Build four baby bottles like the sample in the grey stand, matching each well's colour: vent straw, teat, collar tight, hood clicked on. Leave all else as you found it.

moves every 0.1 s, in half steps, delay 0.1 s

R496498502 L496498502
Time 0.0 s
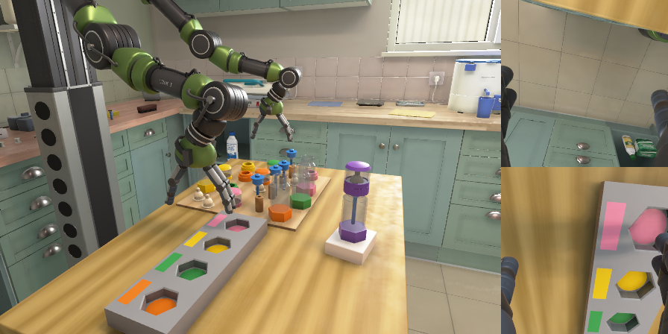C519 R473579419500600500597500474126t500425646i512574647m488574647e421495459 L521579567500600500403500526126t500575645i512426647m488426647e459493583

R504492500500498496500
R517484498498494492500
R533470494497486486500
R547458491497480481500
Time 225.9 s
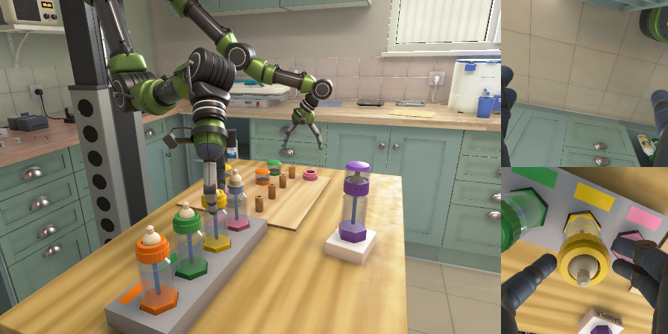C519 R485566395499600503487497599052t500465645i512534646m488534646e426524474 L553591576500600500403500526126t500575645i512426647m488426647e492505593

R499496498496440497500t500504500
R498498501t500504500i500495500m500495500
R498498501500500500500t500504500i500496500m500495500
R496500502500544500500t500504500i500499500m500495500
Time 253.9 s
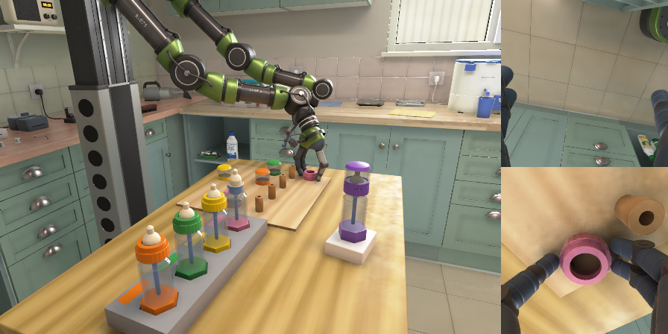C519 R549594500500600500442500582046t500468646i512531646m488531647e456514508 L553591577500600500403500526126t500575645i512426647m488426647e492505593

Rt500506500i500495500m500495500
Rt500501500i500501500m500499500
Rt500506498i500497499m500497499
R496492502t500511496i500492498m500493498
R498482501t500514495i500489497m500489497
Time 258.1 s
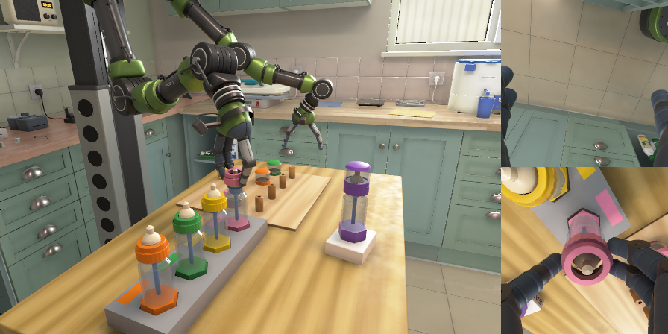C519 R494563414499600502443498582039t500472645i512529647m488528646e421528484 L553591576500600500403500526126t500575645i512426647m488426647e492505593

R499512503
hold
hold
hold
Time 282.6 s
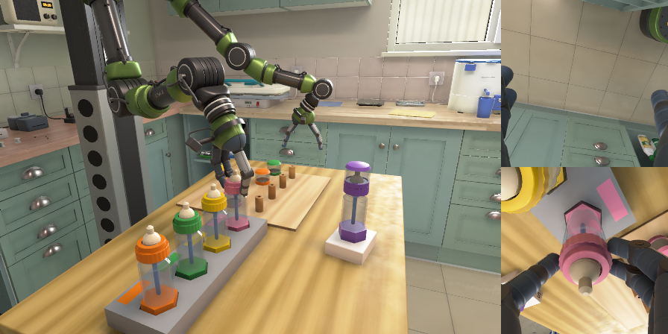C519 R494567415511599510445498583042t500470645i512529647m488529647e418529484 L553591576500600500403500526126t500575645i512426647m488426647e492505593

R496502502500628500500t500518495i500486497m500487497
R496500502498624501500t500530489i500478493m500479493
R498500501498602501500t500532487i500476492m500477492
R498500501498578501500i500475491m500476491
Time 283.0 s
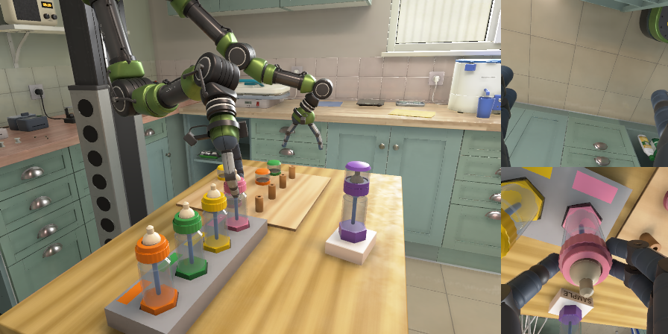C519 R494567415514599501514497599038t500472644i512528646m488527646e422528485 L553591576500600500403500526126t500575645i512426647m488426647e492505593

R498500501498562501500
R496498502498552501500
R498498501498546501500i500475492m500476492
R498498501500544500500
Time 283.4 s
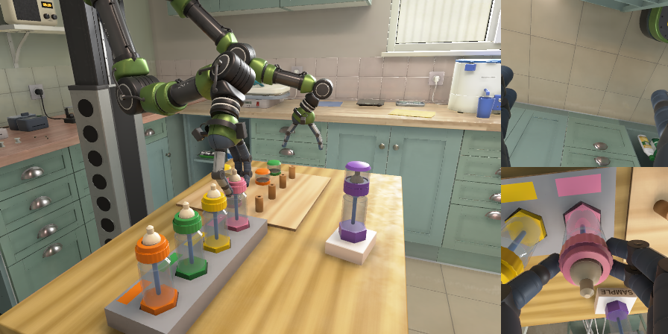C519 R494567415513599495549498587038t500472644i512528646m488527646e426526483 L553591576500600500403500526126t500575645i512426647m488426647e492505593

R498498501500542500500
R496498502500534500500
hold
hold
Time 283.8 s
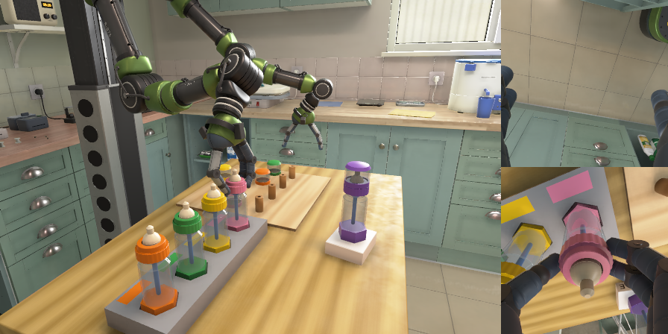C519 R494567415512599493565498576038t500472644i512528646m488527646e428525482 L553591576500600500403500526126t500575645i512426647m488426647e492505593

hold
hold
R498498501498516501500
R498498501498528501500
R499498503500536500500
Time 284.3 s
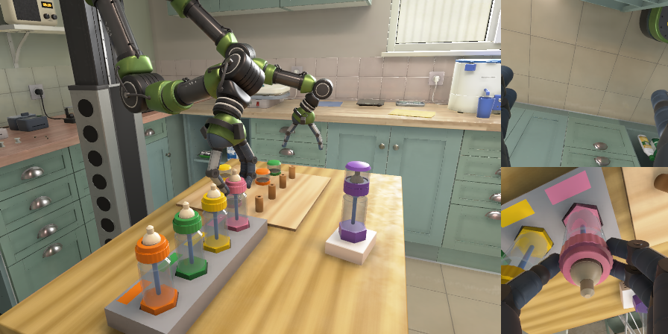C519 R494567415512599492568498573038t500472644i512528646m488527646e429525482 L553591576500600500403500526126t500575645i512426647m488426647e492505593

R497498504500536500500
R496498502500528500500
hold
R498498501
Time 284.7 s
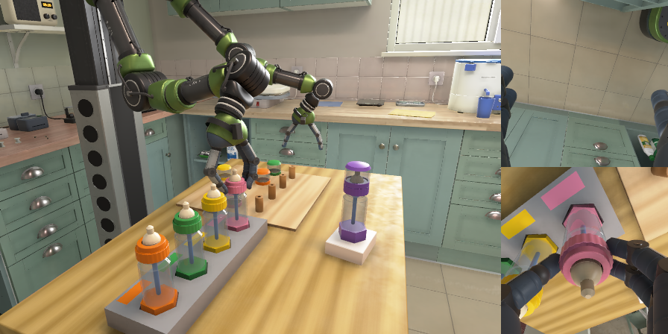C519 R494567415510599490579497561038t500472644i512528646m488527646e431524481 L553591576500600500403500526126t500575645i512426647m488426647e492505593

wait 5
R498500501
hold
hold
R498500501498514501500
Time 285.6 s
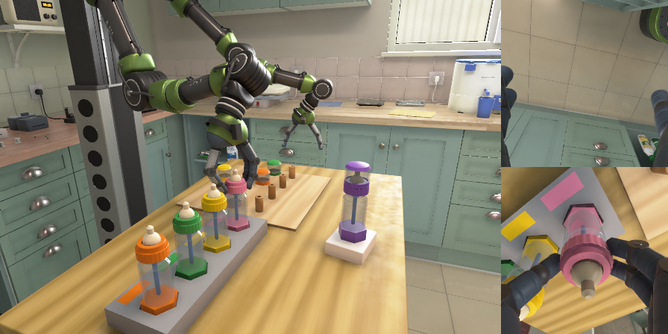C519 R494567415510599490580497560038t500472644i512527646m488528646e432524480 L553591576500600500403500526126t500575645i512426647m488426647e492505593

R498500501498522501500
R498500501500524500500
R498500501500522500500t500523492i500481495m500480494
R497500499500516500500t500508498i500494499m500493499
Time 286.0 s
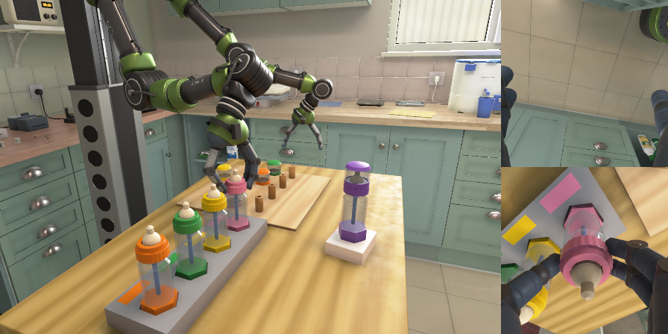C519 R494567415509599489585498553038t500472644i512527646m488528646e433523480 L553591577500600500403500526126t500575645i512426647m488426647e492505593

Rt500499500i500501500m500501500
Rt500498500i500503500m500501500
R499498498500498500500t500497500i500504500m500502500
R499498498500458500500t500496500i500505500m500503500
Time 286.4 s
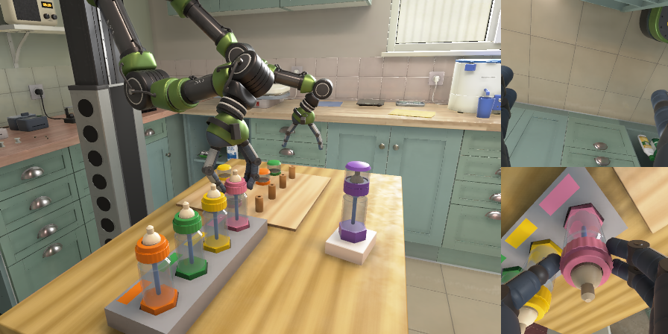C519 R493567415509599489587498550043t500469644i512529646m488531646e433523479 L553591576500600500403500526126t500575645i512426647m488426647e492505593

R499494498500420500500t500493501i500507501m500506500
R496486500500426500500t500495501m500505500
R496472502498456501500m500503500
R498452505498480501500i500501500
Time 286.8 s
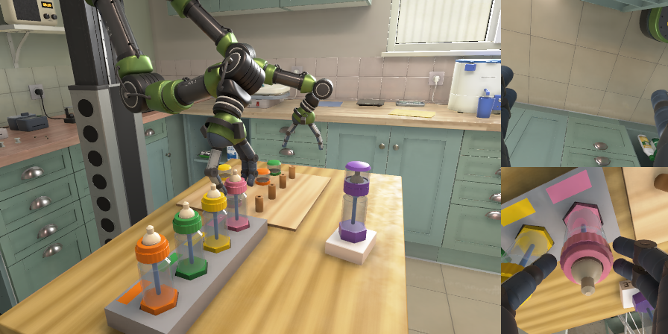C519 R494566415512599493564498576054t500464645i512535647m488535646e429525482 L553591576500600500403500526126t500575645i512426647m488426647e492505593

R501438511500490500500t500499500
R506430524500486500500
R507434539501480502500
R511448560502472504500
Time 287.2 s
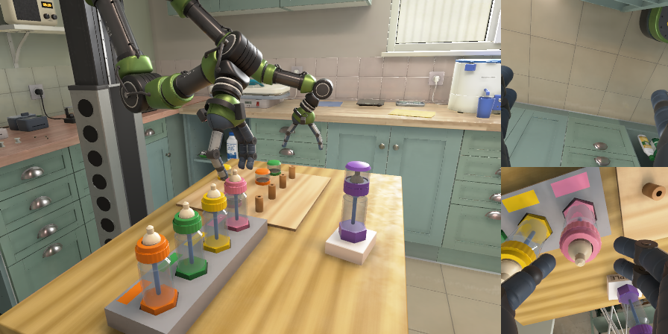C519 R495555418512599494556498583055t500463645i512536647m488536646e429525483 L553591576500600500403500526126t500575645i512426647m488426647e492505593

R513466577502466504500
R517486590502462504500
R519504598502458504500
R521520602500456504500
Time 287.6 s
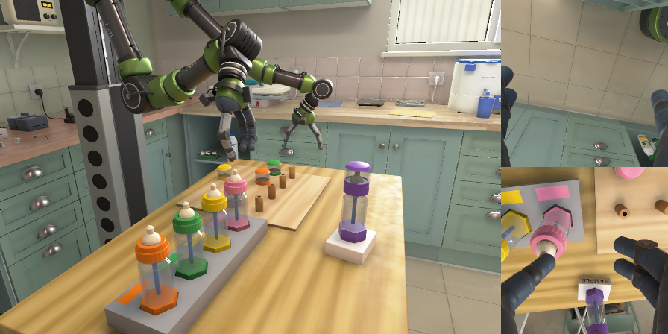C519 R497551432511599497537499593055t500463645i512536647m488536646e427527488 L553591576500600500403500526126t500575645i512426647m488426647e492505593

R521530602501454506500
R520536600501454506500
R519540598500454504500t500499500i500501500m500501500
R518544596502454504500
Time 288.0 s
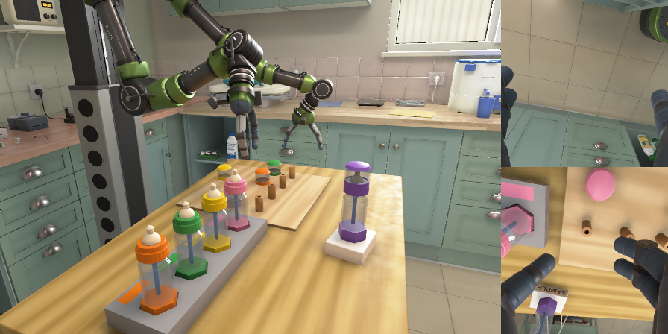C519 R501557449507600500511500599056t500463645i512536647m488536646e422529495 L553591576500600500403500526126t500575645i512426647m488426647e492505593

R518544596502454504500
R517544595500454504500
R519544594499454503500
R519544594499454503500
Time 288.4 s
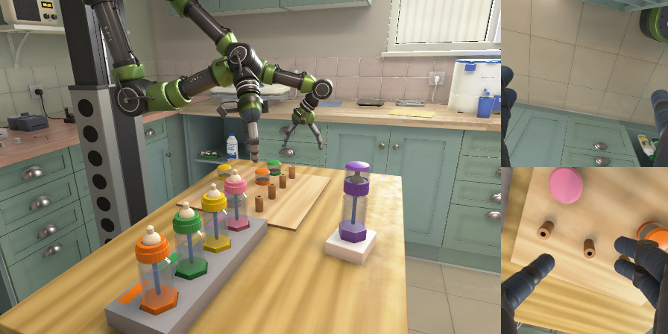C519 R504564463505600501487500599057t500462645i512536647m488536646e418530499 L553591576500600500403500526126t500575645i512426647m488426647e492505593

R519544594499454503500
R518546592497456504500
R517544590499456503500
R515542582499460503500
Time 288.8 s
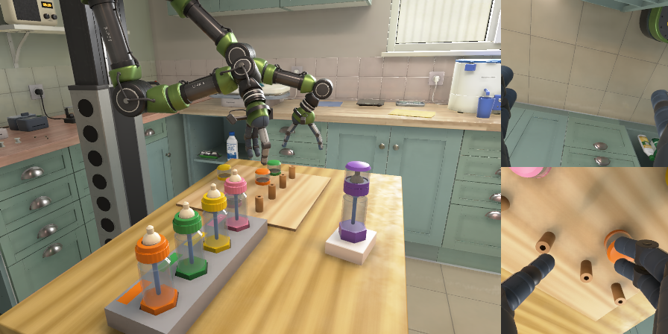C519 R508572479502600500461500592057t500462645i512536647m488536646e415531502 L553591577500600500403500526126t500575645i512426647m488426647e492505593

R513538572499464503500
R511534555499472503500
R508526541500478500500
R503516523
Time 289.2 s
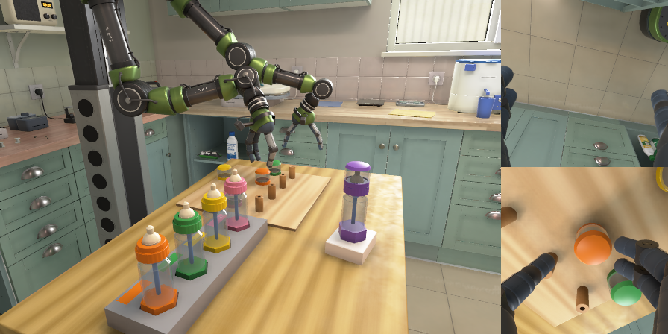C519 R511579491500600500442500582057t500462645i512536647m488536646e414531504 L553591577500600500403500526126t500575645i512426647m488426647e492505593

R499508512500494500500
hold
hold
hold
R497510499
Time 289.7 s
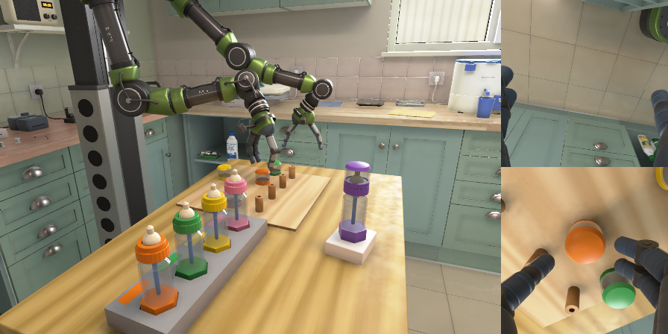C519 R511580493500600500440500580057t500462645i512536647m488536646e414531504 L553591577500600500403500526126t500575645i512426647m488426647e492505593

R497524499
R497536499
R498542501
R498538501
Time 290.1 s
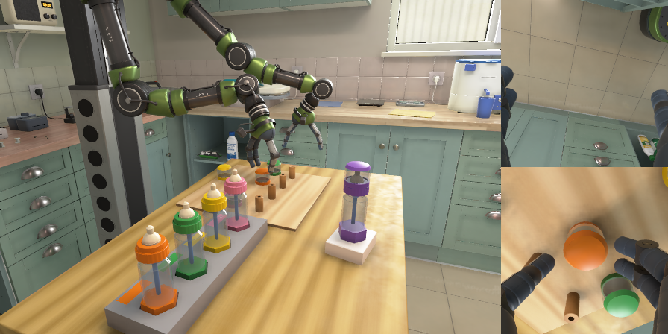C519 R511584493500600500440500580057t500462645i512536647m488536646e413531504 L553591577500600500403500526126t500575645i512426647m488426647e492505593

R498530501t500504500i500496500m500496500
R497520499t500505500i500495500m500495500
R497512499t500505500i500495500m500495500
Rt500505500i500495500m500495500
